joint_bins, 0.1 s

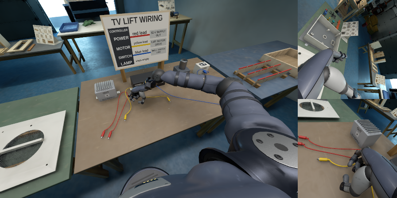R joints 67 48 -78 98 94 -48 2, 520 -104 64, -25 25 -93, 70 71 0, 12, tips 18 28 106, 17 66 108, 6 43 74, -10 40 66, -21 39 59. L joints 30 105 4 133 -127 90 0, 452 470 479, 99 10 -11, 13 -91 40, 96, tips 15 12 123, 21 -106 124, 4 -106 125, -13 -107 122, -28 -104 102. Torso joints 695. Base. Head -22 49. Camera 122 -29 563, 61 -24 -76, -37 -93 0

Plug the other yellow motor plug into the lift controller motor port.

128 118 129 120 134 121 114 32 128 128 128 128 128 128 128 128 128 128 128 128 128 128 128 128 128 128 128 128 128 128 255 128 128 128 128 128 128 128 128 128 128 128 128 128 128 128 128 128 128 128 128 128
